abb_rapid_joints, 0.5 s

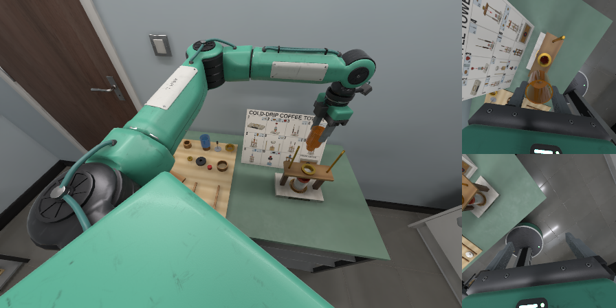R joints 109 64 -95 118 -77 97 -125, 487 -313 1148, 0 0 -100, 0 -100 0, 110. L joints 99 23 -93 87 98 -91 18, 631 67 1105, 0 0 -100, -71 -70 0, 51. Torso joints 686. Base. Head 38 49. Camera 117 46 1474, 51 41 -76, 62 -78 0
T_ROB_R: MoveAbsJ [109.1,63.7,-94.6,118.0,-76.7,97.0,-125.2], vmax, fine, tool0;
T_ROB_R: g_MoveTo 110.0;
T_ROB_L: MoveAbsJ [99.1,23.4,-92.8,86.6,98.1,-91.1,17.8], vmax, fine, tool0;
T_ROB_L: g_MoveTo 50.7;
Set_torso [685.7];
Set_base [0.0,0.0,0.0];
Set_head [38.3,48.9];

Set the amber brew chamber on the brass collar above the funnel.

T_ROB_R: MoveAbsJ [109.2,63.8,-94.5,118.1,-76.6,97.1,-125.1], vmax, fine, tool0;
T_ROB_L: MoveAbsJ [92.5,18.7,-97.1,83.3,92.9,-83.7,19.0], vmax, fine, tool0;
T_ROB_L: g_MoveTo 44.8;
Set_base [-0.1,0.0,0.0];
